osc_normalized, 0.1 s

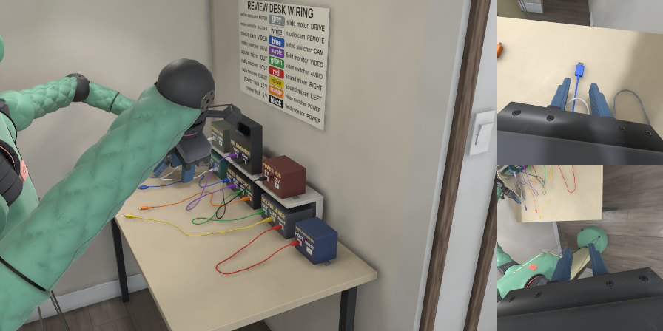R 437 -567 546, 8 52 -85, 16 -85 -50, 30. L 652 529 72, -69 15 -71, 21 98 0, 35. Base. Camera 199 -1352 890, 40 83 -39, 90 -44 -1

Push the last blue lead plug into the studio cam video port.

[0.000, 0.000, 0.000, 0.000, 0.000, 0.000, 0.46, -0.089, 0.017, -0.064, 0.000, 0.000, 0.000, 0.37, 0.000, 0.000, 0.000]
